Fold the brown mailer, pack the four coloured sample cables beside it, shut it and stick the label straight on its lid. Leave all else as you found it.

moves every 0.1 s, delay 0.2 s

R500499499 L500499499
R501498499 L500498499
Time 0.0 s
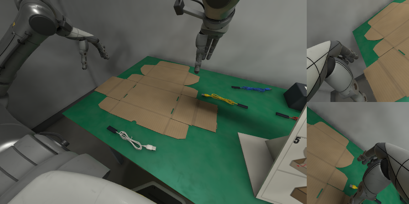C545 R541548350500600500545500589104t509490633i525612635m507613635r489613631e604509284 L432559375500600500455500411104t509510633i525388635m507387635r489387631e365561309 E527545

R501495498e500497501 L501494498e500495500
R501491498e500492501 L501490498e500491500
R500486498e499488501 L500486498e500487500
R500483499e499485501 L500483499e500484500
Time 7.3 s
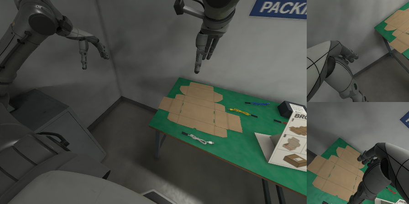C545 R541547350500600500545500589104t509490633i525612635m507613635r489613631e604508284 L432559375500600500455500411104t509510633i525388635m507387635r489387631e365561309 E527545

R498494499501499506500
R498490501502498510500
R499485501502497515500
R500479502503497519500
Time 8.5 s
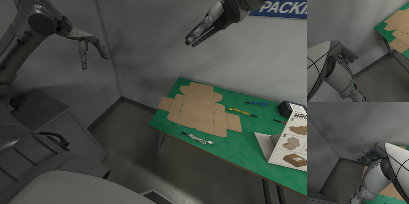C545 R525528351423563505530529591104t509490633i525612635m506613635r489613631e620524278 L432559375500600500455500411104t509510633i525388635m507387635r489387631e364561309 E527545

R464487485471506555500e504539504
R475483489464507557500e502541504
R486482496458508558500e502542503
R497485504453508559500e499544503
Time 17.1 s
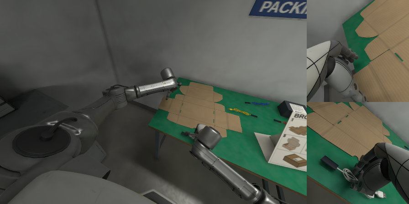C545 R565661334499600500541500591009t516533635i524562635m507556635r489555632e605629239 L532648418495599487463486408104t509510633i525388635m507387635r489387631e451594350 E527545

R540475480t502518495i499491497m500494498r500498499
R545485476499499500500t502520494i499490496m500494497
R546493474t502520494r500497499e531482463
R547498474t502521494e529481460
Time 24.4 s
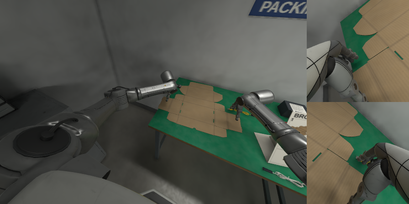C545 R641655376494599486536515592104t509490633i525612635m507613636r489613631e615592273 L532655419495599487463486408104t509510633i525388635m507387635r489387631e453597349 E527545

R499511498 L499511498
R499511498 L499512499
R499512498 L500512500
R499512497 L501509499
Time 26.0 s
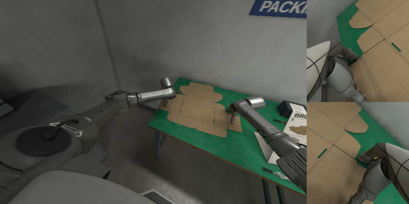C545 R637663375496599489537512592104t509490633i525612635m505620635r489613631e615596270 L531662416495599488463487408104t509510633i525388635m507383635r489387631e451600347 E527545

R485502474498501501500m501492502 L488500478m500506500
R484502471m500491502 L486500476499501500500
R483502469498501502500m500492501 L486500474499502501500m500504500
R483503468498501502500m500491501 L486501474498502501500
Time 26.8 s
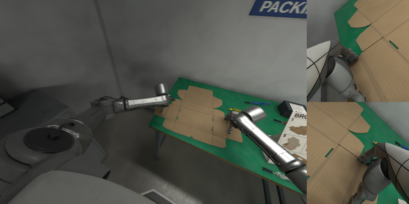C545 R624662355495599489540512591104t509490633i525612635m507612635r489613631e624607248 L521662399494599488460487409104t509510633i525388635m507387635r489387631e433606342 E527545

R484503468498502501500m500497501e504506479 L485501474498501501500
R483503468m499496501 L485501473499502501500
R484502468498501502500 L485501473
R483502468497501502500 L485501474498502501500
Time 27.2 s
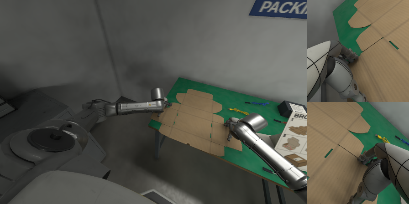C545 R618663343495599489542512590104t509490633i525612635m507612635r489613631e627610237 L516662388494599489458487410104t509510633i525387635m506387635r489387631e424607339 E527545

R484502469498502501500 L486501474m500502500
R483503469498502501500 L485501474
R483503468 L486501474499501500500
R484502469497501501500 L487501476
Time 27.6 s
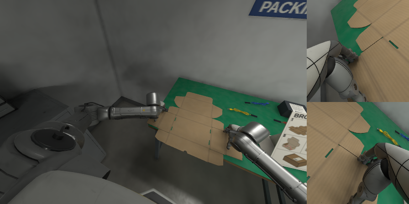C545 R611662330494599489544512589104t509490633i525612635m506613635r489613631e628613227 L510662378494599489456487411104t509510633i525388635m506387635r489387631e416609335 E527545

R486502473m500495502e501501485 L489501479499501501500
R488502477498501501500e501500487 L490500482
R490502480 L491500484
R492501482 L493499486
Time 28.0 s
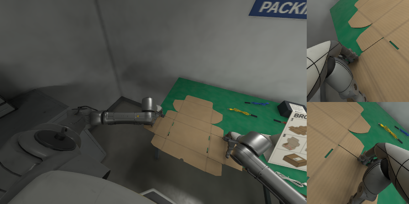C545 R605662319494599489545512588104t509490633i525612635m506613635r489613631e628615218 L505663368494599489455488412104t509510633i525387635m506388635r489387631e409610331 E527545

R499495488m500493501 L498493493
R507488494 L503486500
R512483499m500498500 L505482504m500499500e505490512
R511483499m500503499 L505483503m500498500
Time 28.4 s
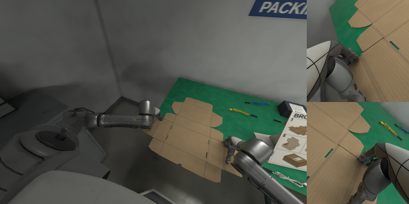C545 R602662312494599488545513588104t509490633i525612635m506611636r489613631e628615213 L502662363493599489455487412104t509510633i525388635m506389635r489387631e406610329 E527545

R506489499m500504499 L503488501
hold
hold
R500499499m500501500
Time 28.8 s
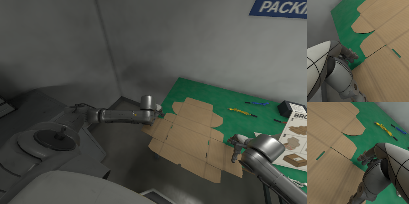C545 R606656312493599488545514588104t509490633i525612635m506611636r489613631e631611213 L504655364493599488455486412104t509510633i525387635m506388636r489387631e408607332 E527545

hold
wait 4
R500499499 B496500500
B484499500
R499498498 B468499500
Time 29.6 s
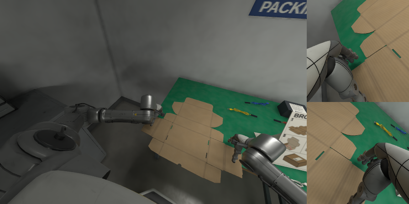C545 R606656312493599487545514588104t509490633i525612635m507612636r489613631e631611213 L504655364493599488455486412104t509510633i525387635m506388636r489387631e408606332 E527545

B456498499
B451498499
B454498499
B465499499
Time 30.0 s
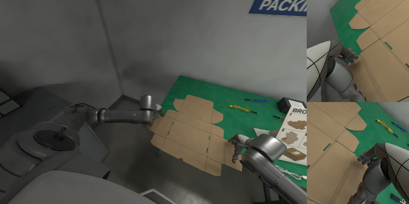C545 R606655311493599487545515588104t509490633i525612635m507612636r489613631e631611211 L503655363493599488455486412104t509510633i525387635m506388636r489387631e407606330 E527545

B482499500
hold
hold
hold
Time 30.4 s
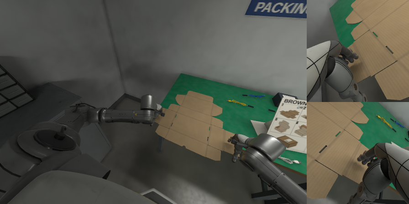C545 R607655313493599488546514588104t509490633i525612635m507612636r489613631e632611216 L505655366493599489455487412104t509510633i525388635m506388636r489387631e409607335 E527545

L498497497
hold
hold
hold
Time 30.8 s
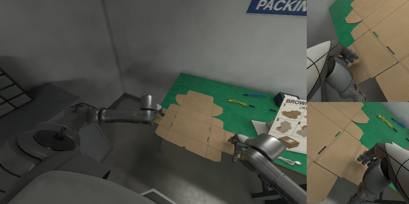C545 R606656312493599487545514588104t509490633i525612635m507612636r489613631e631611213 L504655364493599488455486412104t509510633i525387635m506388636r489387631e408606332 E527545

hold
hold
R494499509501490500500 L509498485505504496500t500497501i500501500r500501500
R489500518502479501500 L518497471510508492500t501494501i500504501m500504500r500504500
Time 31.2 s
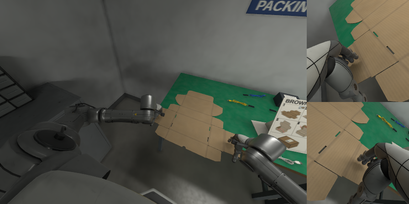C545 R606656312493599487545514588104t509490633i525612635m507612636r489613631e631611213 L504655365493599488455486412104t509510633i525387635m506388636r489387631e408606332 E527545

R488500523503475501500 L522497465511510491500t501491501i500507501m500507500r500508500
R488500523503475501500 L522498465511511491500t502490500i500509500m500510500r500510500
R488500522503475501500 L522499466512511491500t502491500i500510500m500510500r500510500
R488499521503475501500 L522499466512511490500t501491500i500510500m500511500r500510500e502519481
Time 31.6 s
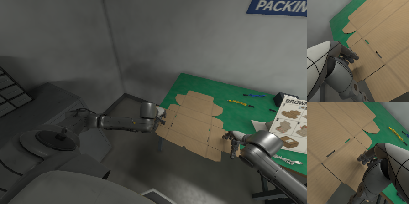C545 R603656319496599488523513596104t509490633i525612635m507612636r489613631e633609218 L511654356501600499446500416096t510504634i525392636m506392636r489391631e408612328 E527545

R488499521504475501500 L522499465511511490500t501491500i500510500m500511500r500510500
R489499521504475502500 L521500465511511490500t502490500i500510500m500511500r500511500
R489500521503475502500 L520507466511510490500t502491500i500510500m500511500r500511500
R489499521503475501500 L517516467511509490500t501491500i500510500m500505500r500506500
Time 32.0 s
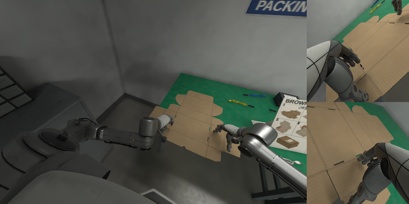C545 R598656328499600490486510599104t509490633i525612635m507612636r489613631e635604226 L520654343515598515435521427070t512492634i525406636m506405636r489405631e408620319 E527545

R488499521503475501500 L509530472509508491500t500498500i500504500m500505500r500505500e492518464
R488499521503475501500 L501538478507506492500t500498500i500503500m500504500r500504500e489514465
R488499521503475501500 L498528487i500503500m500501500
R488500521502475501500 L499512494t500492499i500506499m500502499
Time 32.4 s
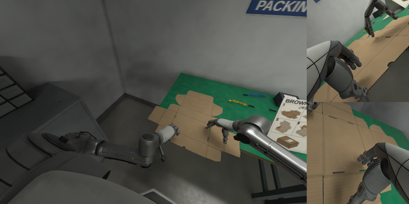C545 R594657337501600494451506587104t509490633i525612635m507612636r489613631e635598237 L528660331531591527431541440050t513482634i525417636m506415636r489415631e407629306 E527545

R489500522502475501500 Lt500498500i500500499m500501500
R489503522503476501500 Li500498500
R490510517503481501500
R493518511502487501500
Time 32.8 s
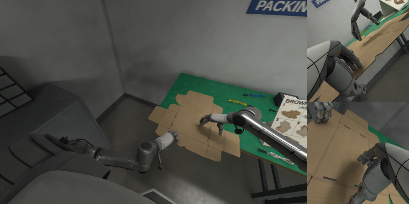C545 R589657347501600497422503563104t509490633i525612635m507612636r489613631e632593251 L528667328535589529431545444042t514478634i525421635m506418635r489418631e405632300 E527545

R497520505
R499516501500498500500
R500509499500500499500
hold
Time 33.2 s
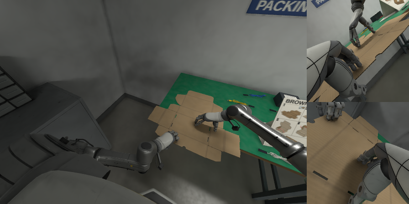C545 R586664353499600500411499545104t509490633i525612635m507612635r489613631e625595260 L528667327535589529431545444045t514480634i525418636m506419636r489418631e405632299 E527545

R500508498
Rm499501501
hold
hold
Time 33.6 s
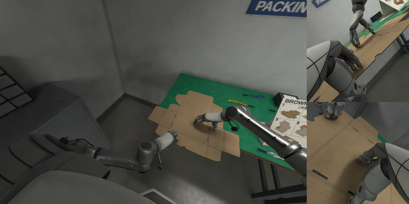C545 R586665354498600502411498545104t509490633i525612635m507612634r489613631e625596261 L528667328535589529431545444045t514480634i525418636m506419636r489418631e405632300 E527545

L508499512
L515496524
Rm499502502 L516484526496497504500
L512473522492494509500e527487542
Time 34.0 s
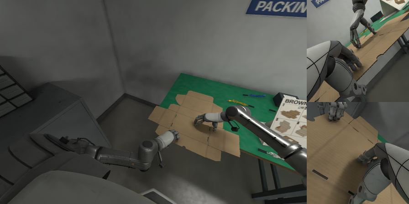C545 R586665354498600502411498545104t509490633i525612635m507612634r489613631e625596261 L531667331535589529431545444045t514480634i525418636m506419636r489418631e407632302 E527545

Rm498501502 L511468520490492512500e533484546
L512469521489491513500t501491500e538484543
Rm500499502 L514474524488491513500t502489499e541483539
Rm501499502 L516480529487492512500t502487499e542482536
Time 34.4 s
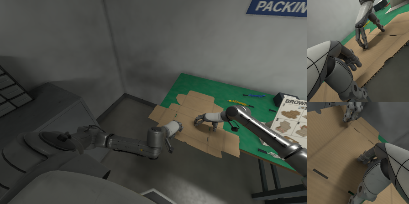C545 R586665354498600502411497546104t509490633i525612635m505614635r489613631e625596260 L535658340522596520432530433054t512488634i525418636m506419636r489418631e417628316 E527545

L517488534488492511500t502488499e541482531
Rt500499500m501498501 L519495537490493509500t502489499e538483526
Rm501497501 L517502535494496506500t502488499
Rm502497501 L514508530497498503500t502488499
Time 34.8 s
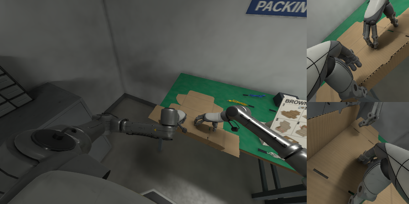C545 R586665354498600502411497546104t509490633i525612635m505615636r489613631e625596260 L540651352504600504438506422049t513484634i525418636m506419636r489418631e433621331 E527545

L511510522t502489499
Rm502497502 L508510515
Rm502496502 L504507509
L501503504
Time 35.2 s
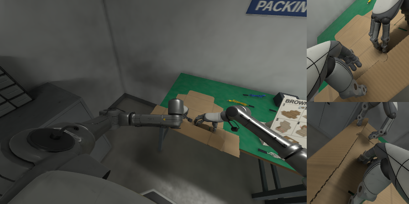C545 R586665354498600502411497546104t509490633i525612635m506614635r489613631e625596260 L546655363499600499440499420045t514479634i525418636m506419636r489418631e443617335 E527545

Rm502495501
Lt502488499
Lt502487499
Rm503494502
Rt500501500 Lt502486499
hold
Rm503493502 L499502500t502488499i500498500m500498500r500498500
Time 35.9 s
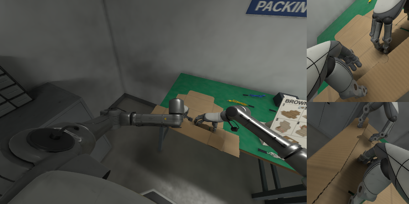C545 R586665354498600502411497546104t509490633i525612635m506615635r489613631e625596260 L547655364500600499440499420047t513482634i525418636m506419636r489418631e444617336 E527545

Rt500501500 L495496493t502491499i500495500m500495500r500494500
Rt500502500m503492502 L491489485t501496499i500492500m500491500r500491500
L489487479t499504500i500490500m500490500r500490500
Rt501504501m502492502 L486490478t498512500i500489500m500489500r500490500e488502497
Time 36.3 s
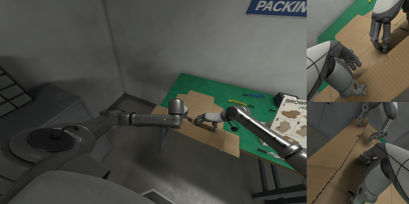C545 R586665354498600502411497546104t509489632i525612635m507614635r489613631e625596260 L545654362500600500440499420047t514478634i525415636m506415636r489414631e443617335 E527545

L475497485500498500500t497517500i500489500m500489500r500490500e478502495
Rt501505501m502491502 L464503493500495500500t497520499i500489500m500489500r500489500e468502492
L458506498500494500500t497519499i500490500m500490500r500489500
L457506500500494500500t498514499i500490500m500490500r500490500
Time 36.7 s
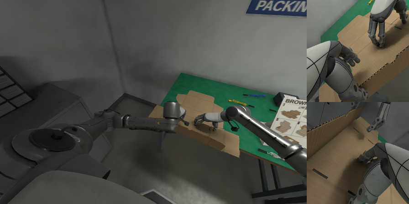C545 R586664354498600502411497546104t509490632i525612635m507615635r489613631e624596260 L537651355500600500441500419076t511493634i525401636m506401636r489401632e436618333 E527545

Rm502490502 L455505507502495499500i500495500m500492500r500492500
L453504515504497498500i500496499
L451504518504498498500e450485487
Rm502489503 L451505515505497497500e452485483
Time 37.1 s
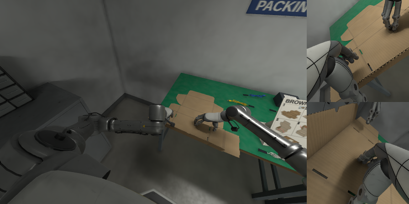C545 R586664354498600502411498546104t509491633i525612635m507614635r489613631e625596260 L518653357502600503448503415104t509510633i525389635m506389636r489388632e419618328 E527545

L456510501509497495500
L461515483513497494500
L469518467515497493500
Rm502490502 L478521457516498492500e473521432
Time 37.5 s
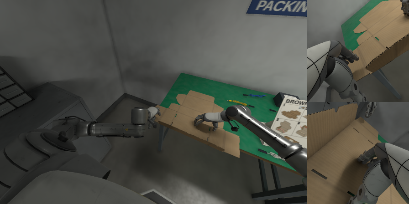C545 R586664354498600502411497546104t509492633i525612635m507613636r489613631e625596260 L499656361508599513452515414104t509510633i525392636m506388636r489387632e398614318 E527545

L486523453516498492500e482522429
L494523455514499492500e492521434
Rm502489501 L513519466509499495500e511525457
L529515478
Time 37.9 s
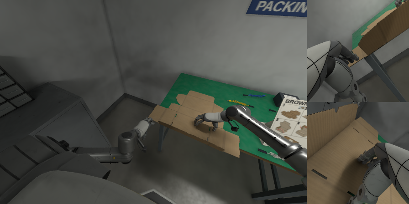C545 R586664354498600503411497546104t509493633i525612635m507613636r489613631e625596260 L490665345518592535458540419104t509510633i525392636m506388636r489387632e386622291 E527545

L525508490
hold
Rm501490502 L501500499
hold
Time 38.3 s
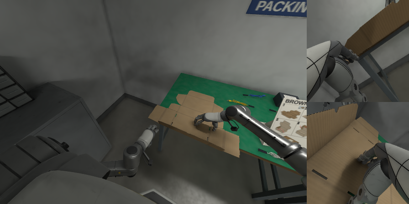C545 R586664354498600502411498546104t509493633i525612635m507613635r489613631e625596260 L498670338520589541460545421104t509510633i525392636m506388636r489387632e392631279 E527545

hold
hold
L501500500
hold
L501500500
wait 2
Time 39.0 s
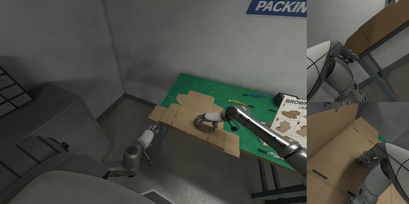C545 R586664354499600502411498546103t509493633i525612635m507613635r489613631e625596260 L499670338520589540460545420104t509510633i525392636m506388636r489387632e392631279 E527545

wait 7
Rm501490502
hold
hold
hold
hold
hold
Rm500490503
hold
hold
hold
Rm501490502
hold
hold
hold
Rm501490501
hold
hold
hold
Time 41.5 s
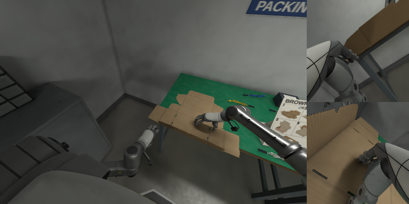C545 R586664354498600502411497546103t509493633i525612635m506613636r489613631e625596260 L499670338520589540460545420104t509510633i525392636m506388636r489387632e392631279 E527545

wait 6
Rm501491502
hold
L502499506500501500500t501496500i500498499m500502499r500502500
L508498525500502500500t501492500i500501499m500505499r500506500
L514496540500503500500t502490501i500504499m500508500r500509500e511497535
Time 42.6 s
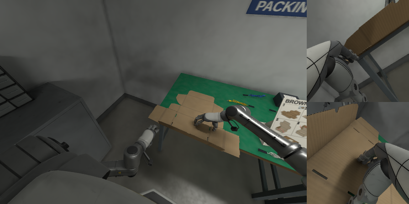C545 R586664354498600502411498546103t509493633i525612635m506613635r489613631e625596261 L499670338520589540459545421104t509510633i525392636m506388636r489387632e392631279 E527545

L516494538t502490500i500504498m500510500r500510500e514497536
L517491528499501501500t502490500i500504498m500511500r500510500e516499530
L520490520498500501500t502490500i501505499m500510500r500510500e520502526
L524490516497500501500t502490500i501507500m500510500r500510500
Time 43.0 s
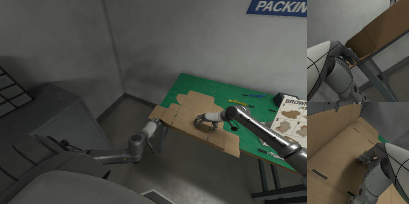C545 R586664354498600502411498546103t509493633i525612635m507613635r489613631e625596260 L504668352521589539457545422082t511497634i524399636m506399635r489398632e396630290 E527545

L526490511497500502500t502489500i501509500m500511500r500511500
L528490506498500502500t502489500i500509500m500511500r500511500
L528489501498500502500t502490500i500510500m500511500r500511500
L527489497496500502500t501491500i500510500m500511500r500510500e528503517
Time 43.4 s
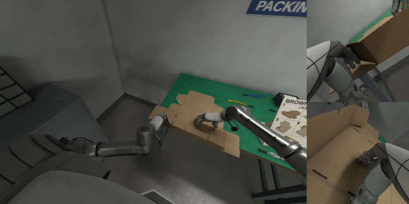C545 R586664354498600502411498546103t509493633i525612635m507613635r489613631e625596260 L514664358520591535456541420057t513484634i525409635m506412635r489412632e406631301 E527545

L525488493492500504500t501492500i500510500m500511500r500510500
L522488490489500506500t501492500i500510500m500511500r500511500
L517490489489500507500t501492501i500510500m500510500r500511500
L513493490490500506500t501492501i500511500m500505500r500506500
